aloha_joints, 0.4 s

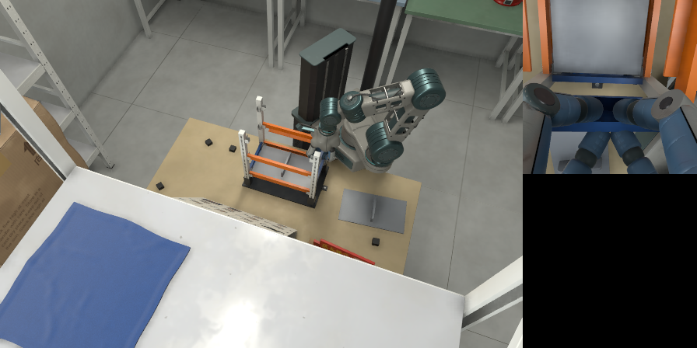R joints 23 101 -23 137 11 66 147, 66 -215 233, -7 5 -100, 20 98 3, 17, tips 0 -22 155, 18 0 157, 0 14 157, -13 0 155. Torso joints 588. Base. Camera 628 -901 1481, -43 31 -85, 63 78 -4
[0.401, 1.769, -0.396, 2.383, 0.200, 1.147, 2.562, 0.11, 0.000, -0.022, 0.155, 0.018, 0.000, 0.157, 0.000, 0.014, 0.157, -0.013, 0.000, 0.155, 0.588, 0.000, 0.000, 0.000]

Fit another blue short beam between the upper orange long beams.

[0.406, 1.773, -0.385, 2.417, 0.180, 1.100, 2.574, 0.01, 0.001, -0.018, 0.153, -0.006, 0.004, 0.143, 0.004, -0.008, 0.143, -0.005, 0.004, 0.150, 0.588, 0.000, 0.000, 0.000]
